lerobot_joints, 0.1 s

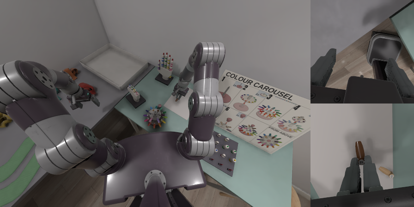R joints 10 41 4 112 -1 23 33, 438 -257 55, 1 -1 -100, 67 74 0, 11. L joints 27 6 31 98 0 45 -27, 379 351 183, 1 0 -100, 0 -100 0, 94. Torso joints 781. Base. Camera 9 -9 744, 50 -7 -86, -14 -99 0
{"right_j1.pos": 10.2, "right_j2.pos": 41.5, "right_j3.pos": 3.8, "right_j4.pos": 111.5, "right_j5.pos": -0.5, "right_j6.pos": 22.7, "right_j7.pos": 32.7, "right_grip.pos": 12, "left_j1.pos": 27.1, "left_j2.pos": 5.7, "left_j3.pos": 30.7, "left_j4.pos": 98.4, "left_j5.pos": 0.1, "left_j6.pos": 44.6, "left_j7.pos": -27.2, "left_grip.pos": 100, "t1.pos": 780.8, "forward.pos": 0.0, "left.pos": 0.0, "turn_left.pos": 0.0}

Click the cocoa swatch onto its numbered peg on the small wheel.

{"right_j1.pos": 5.6, "right_j2.pos": 39.4, "right_j3.pos": 4.4, "right_j4.pos": 112.9, "right_j5.pos": -0.3, "right_j6.pos": 23.1, "right_j7.pos": 12.1, "right_grip.pos": 0, "left_j1.pos": 27.2, "left_j2.pos": 5.8, "left_j3.pos": 30.6, "left_j4.pos": 98.4, "left_j5.pos": 0.1, "left_j6.pos": 44.6, "left_j7.pos": -27.3, "left_grip.pos": 100, "t1.pos": 780.8, "forward.pos": 0.0, "left.pos": 0.0, "turn_left.pos": 0.0}
